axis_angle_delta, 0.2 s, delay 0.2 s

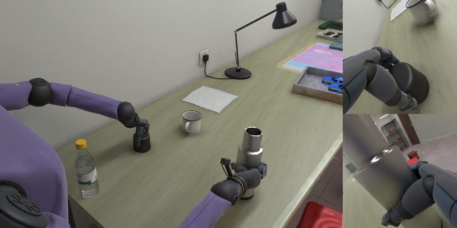R 770 -315 113, 73 60 -32, 64 -77 0, 67, tips 17 -4 106, 26 79 108, 7 79 108. L 703 126 50, 1 0 -100, -89 -46 0, 65, tips 17 1 106, 26 -80 106, 7 -80 106. Camera 38 -637 766, 64 57 -51, 67 -74 0

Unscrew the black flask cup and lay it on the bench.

right position: 0.0 0.1 0.0; rotation: 0.41 0.90 0.13 0.1; gripper: 5.3; thumb: 0.1 2.1 0.2; index: 0.0 -1.8 -0.2; middle: 0.0 -1.0 0.0
left position: -0.1 0.0 -0.1; rotation: -0.50 0.86 0.12 0.2; gripper: 5.0; thumb: 0.0 -1.9 0.0; index: 0.0 1.4 -0.1; middle: 0.0 0.8 0.0
